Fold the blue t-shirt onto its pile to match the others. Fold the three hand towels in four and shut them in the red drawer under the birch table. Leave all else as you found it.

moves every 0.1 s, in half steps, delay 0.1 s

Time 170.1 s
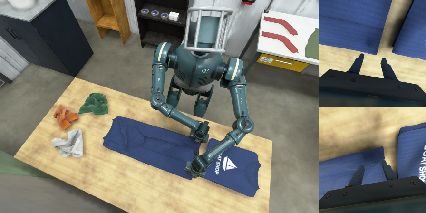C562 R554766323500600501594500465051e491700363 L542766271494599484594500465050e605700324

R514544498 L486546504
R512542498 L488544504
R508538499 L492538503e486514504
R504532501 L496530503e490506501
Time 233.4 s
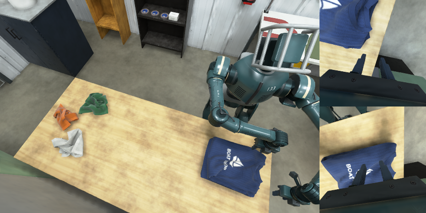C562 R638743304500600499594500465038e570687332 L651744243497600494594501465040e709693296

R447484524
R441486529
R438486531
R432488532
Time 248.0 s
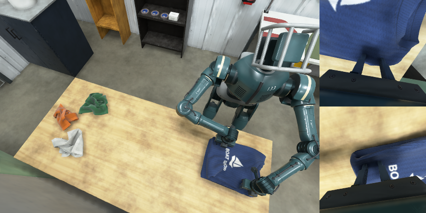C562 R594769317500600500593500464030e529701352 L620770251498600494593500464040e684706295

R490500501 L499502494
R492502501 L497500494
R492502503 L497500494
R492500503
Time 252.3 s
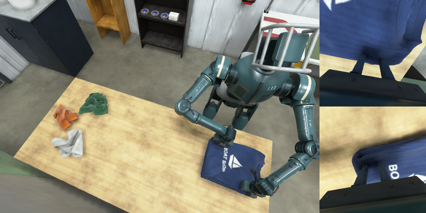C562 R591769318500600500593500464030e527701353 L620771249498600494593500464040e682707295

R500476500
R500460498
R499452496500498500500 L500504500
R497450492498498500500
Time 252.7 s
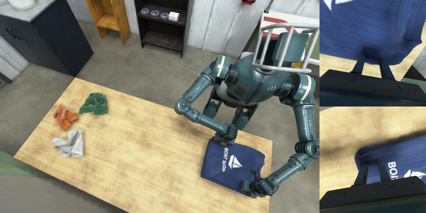C562 R591763318500600500593500464030e526698353 L620771249498600494593500464040e682707295

R494452489496500501500
R486458476496500501500
R476464461494500503500
R466468446494500503500
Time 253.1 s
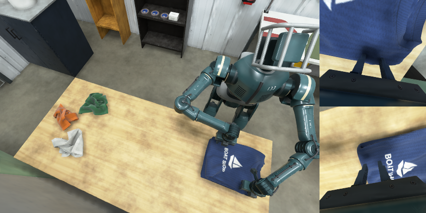C562 R589754314499600497594500465030e525693354 L620771249498600494593500464040e682707295

R461472437492500503500
R458476433492500503500
R458480431492500503503
R460486433494500503500
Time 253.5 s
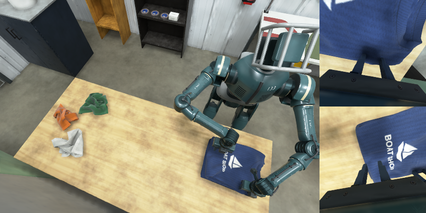C562 R581748301497600492594500465030e525689354 L620771249498600494593500464040e682707295

R465490436496500503508
R465492438
R467494440498500500504
R470496446
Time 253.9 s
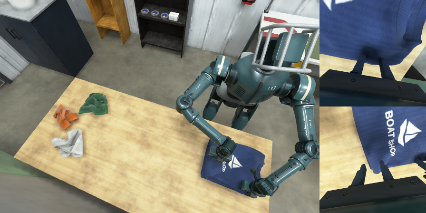C562 R573745288497600491594500465043e527688352 L620771249498600494593500464040e682707295

R475498451
R480500462
R488500475
R494500487
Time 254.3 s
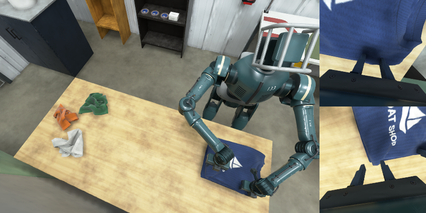C562 R568745279497599490594499465044e531688349 L620771249498600494593500464040e682707295

hold
hold
hold
R503502495
R509504493500500502497
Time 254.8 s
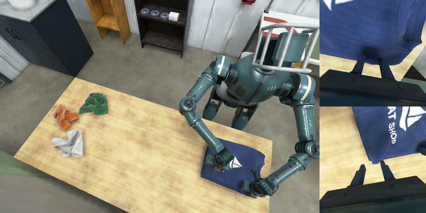C562 R568745278497599490594499465044e531689348 L620771249498600494593500464040e682707295

R518508487
R522508485
R526510482
R526512482500500500494
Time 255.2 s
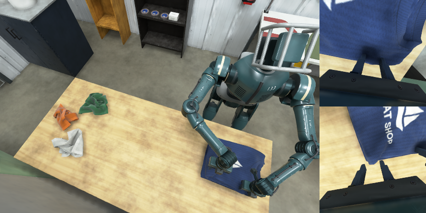C562 R572746275496599490594500465041e535689345 L620771249498600494593500464040e682707295

R526516482
R524516482498500500497
R520516485
R518516485500500500496
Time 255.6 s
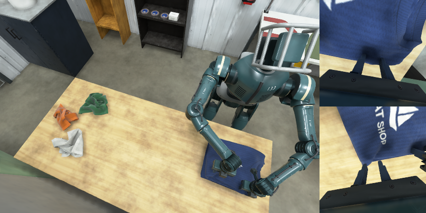C562 R577749272496599490594500465032e540691342 L620771249498600494593500464040e682707295

R516518488
R514518488500500500497
R508518489
R507518491500500500496
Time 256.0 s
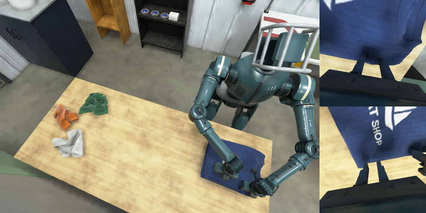C562 R581753269496599490594500465025e545692340 L620771249498600494593500464040e682707295

R505520493
R503520493
R499522494
R495524497
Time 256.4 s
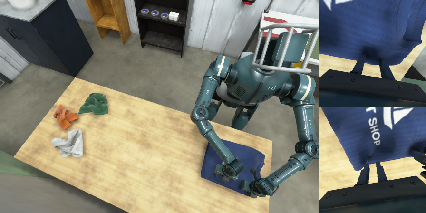C562 R581757268496599490594500465021e548695338 L620771249498600494593500464040e682707295

R494526499
R492528499
R490528499
R488526500
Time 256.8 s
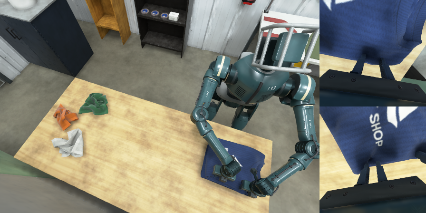C562 R580763268496599490594500465021e548697339 L620771249498600494593500464040e682707295

R486524500
R484520502
R482518503
R478518503
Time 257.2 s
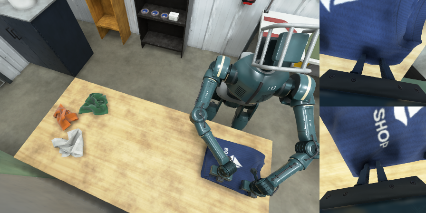C562 R577768268496599490594500465021e547700339 L620771249498600494593500464040e682707295

R474516504
R473512506
R471508506
R473506506
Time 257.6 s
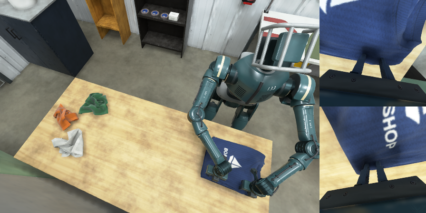C562 R572770269496599490594500465020e544701341 L620771249498600494593500464040e682707295

R473506508
R471508508
R471508508
R473508508
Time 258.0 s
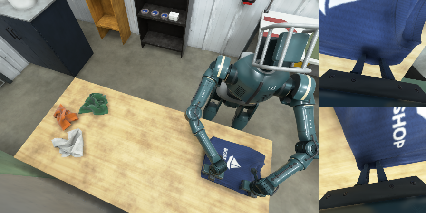C562 R567770270497599490594500465020e541701343 L620771249497600494593500464040e682707295

R479508507
R483508507
hold
hold
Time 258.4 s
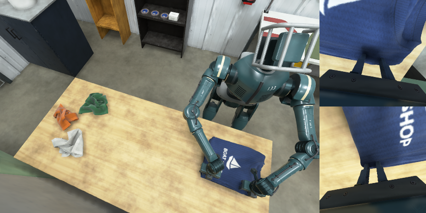C562 R564770271497599489594499465020e538701345 L620771249497600494593500464040e682707295

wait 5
R494498503 L500494498
R494488503 L500484498
R496474501 L500470500
R500460498500502502500 L500460500
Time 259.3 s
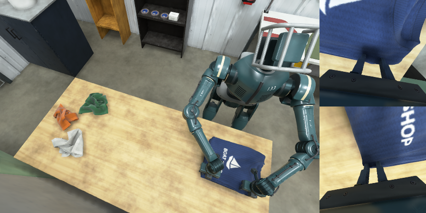C562 R563769271496599490594500465021e537700345 L620770249498600494593500464040e682706295

R502454500 L500454500
R502452500502500502505 L502454500500498500503
R498456502 L502454500
R499460506504500499511 L506460501502500498500
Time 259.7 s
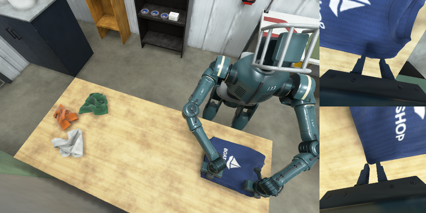C562 R563760271495599491593501464021e536696345 L620761249498600493594500465043e684702294

R496464513504500497500 L513464504
R495466519504500497516 L517464504502500500505
R490466528504500499500 L525464505502500500500
R488468532504500499509 L529466506504500499503
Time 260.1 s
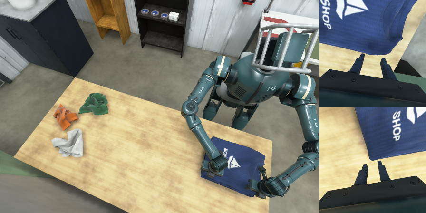C562 R562752274496600493593501464034e534692346 L622753250498600494594500465048e686699293

R485470538504500497500 L536468509
R484472545506500497506 L542472510504500497503e538484501
R481474551 L548474509e547482503
R480476555504500499505 L552476511504500497503
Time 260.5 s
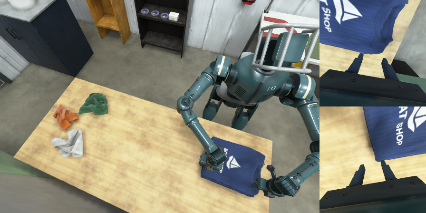C562 R559746282497600496594501465049e527689351 L629746252499600496594500465054e694696293

R476480560506500497500 L556478512
R475484564506502497505 L558480512
R477488562 L558486512502500500500
R480490555504500499500 L552490511504500499503
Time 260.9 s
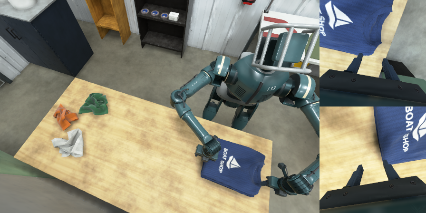C562 R554741294498600499593501464059e519687361 L641741254500600498594499465057e704694295

R484494543 L542494508
R488498532 L529496506
R494500517 L515500504
hold
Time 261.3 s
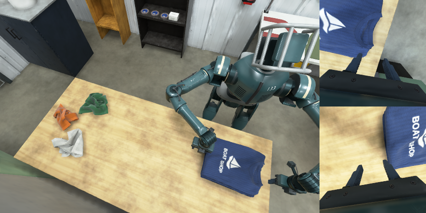C562 R551740304498600500593502464059e513686368 L650739256500600499594500465060e712693297

R500500500
hold
L500500502
L499500510
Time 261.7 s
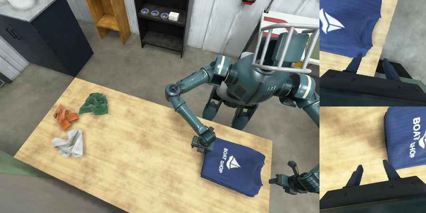C562 R551740305498600500593502464059e513686369 L651739256500600500594500465060e713694297

L499500520500500500496
L499502535
L497504547500500500497
L496508555
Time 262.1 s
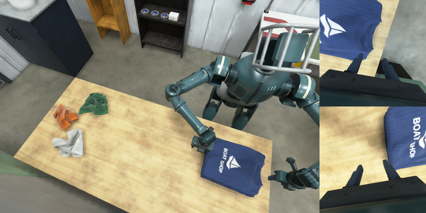C562 R551740305498600500593502464059e513686369 L650739262500600499594500465053e715694298

L496512557502500500497e517502508
L496516559e517502508
L496518555502500500497
L495522553
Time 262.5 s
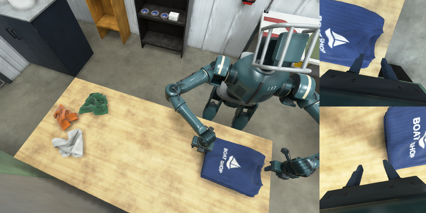C562 R551740305498600500593502464059e513686369 L649742274500600500594500465047e719695300

L495524549500500500497
L494526545
L494526541500500500497
L495528535
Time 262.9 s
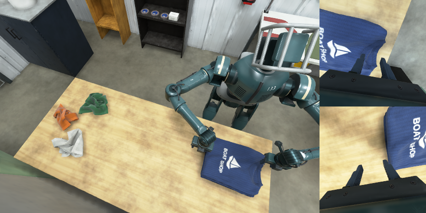C562 R551740305498600500593502464059e513686369 L648747284500600499594499465041e721697301

L495530533502500500500
L494532529
L494534527
L495542525
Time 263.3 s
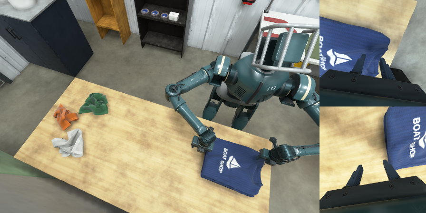C562 R551740305498600500593502464059e513686369 L647754290501600500594499465041e721700301

L495548523
L494548517
L494542513
L497532508
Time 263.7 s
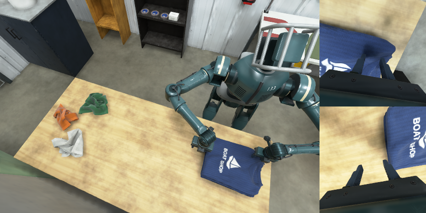C562 R551740305498600500593502464059e513686369 L646763295501600500594499465041e720705302

L499524504
L498512502
hold
L500500500500500500497
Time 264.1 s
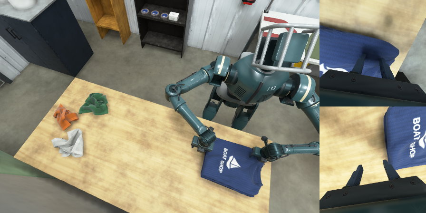C562 R551740305498600500593502464059e513686369 L645768296501600500594499465041e719708302

hold
hold
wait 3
L500502500500500500503
hold
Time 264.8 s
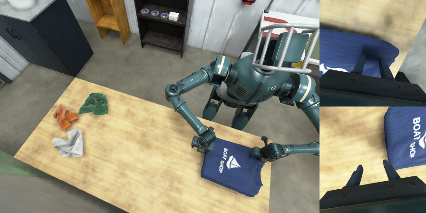C562 R551740305498600500593502464059e513686369 L645768296501600500594499465038e720708302

hold
L500502500500500500497
hold
hold
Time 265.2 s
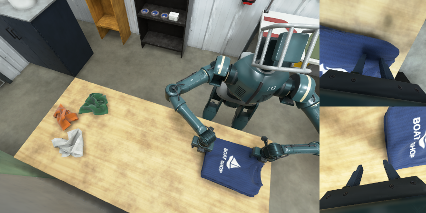C562 R551740305498600500593502464059e513686369 L645768296501600500594499465038e720708303

hold
L500502500
hold
L500502502500500500503
L501502504
L499502506
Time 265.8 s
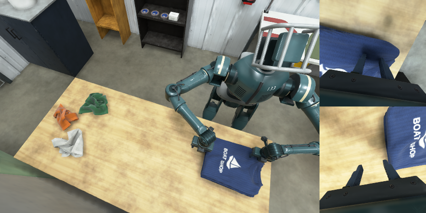C562 R551740305498600500593502464059e513686369 L645768296501600500594499465039e720708303

L499500506500500500497
L499500506
L499502504
L499502504
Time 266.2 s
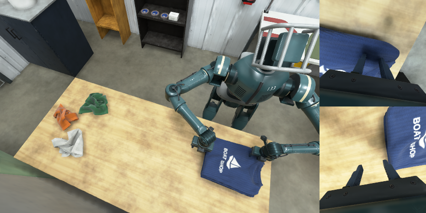C562 R551740305498600500593502464059e513686369 L645769297501600500594499465038e719708303

L499502506
hold
L501502506500500500503
L499502506500500500503
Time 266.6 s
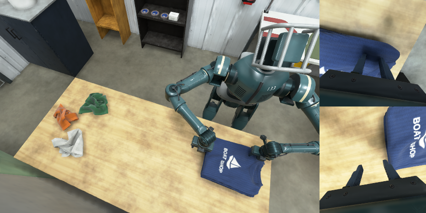C562 R551740305498600500593502464059e513686369 L645769298501600500594499465038e719708303

L499502506
L499500506500500500497
L499502506
hold
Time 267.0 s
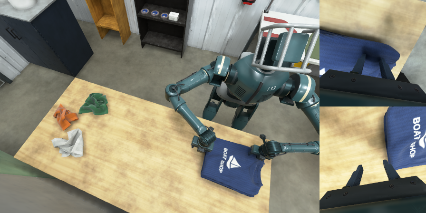C562 R551740305498600500593502464059e513686369 L645769299501600500594499465038e719709303

hold
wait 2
L500500500500500500503
hold
hold
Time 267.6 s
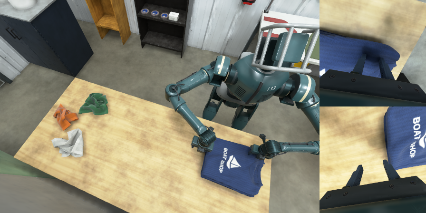C562 R551740305498600500593502464059e513686369 L645769300501600500594499465041e719709303

L500500500500500500497
L500498500
L500490500500500500490
L500478500
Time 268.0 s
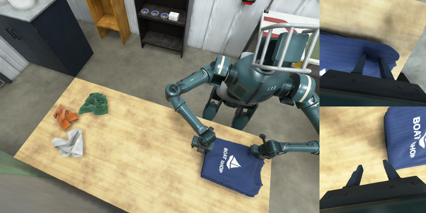C562 R551740305498600500593502464059e513686369 L645769300501600500594500465034e719709303

L500464500500500500510
L500452500
L502446500500500502500
L504446499
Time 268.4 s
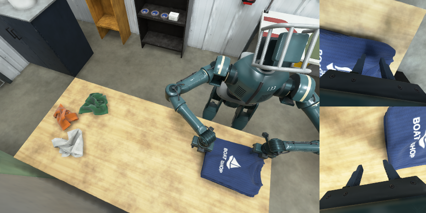C562 R551740305498600500593502464059e513686369 L645761300500600500594500465040e719706302

L507450495
L512452488500500500504
L524454482
L531456477
